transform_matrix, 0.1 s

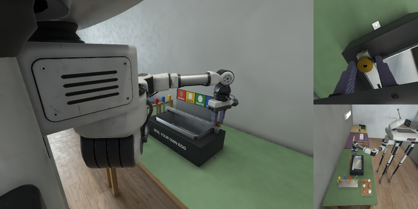R 791 49 945, 0 0 -100, -97 24 0, 38. Base. Camera 138 -251 1275, 61 72 -33, 76 -65 -1
matrix: -0.235 -0.972 -0.001 0.791 -0.972 0.235 0.000 0.049 0.000 0.001 -1.000 0.945; gripper: 0.038
base: 0.000 0.000 0.000

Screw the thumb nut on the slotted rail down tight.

matrix: -0.121 -0.993 -0.001 0.791 -0.993 0.121 0.000 0.049 0.000 0.001 -1.000 0.945; gripper: 0.022
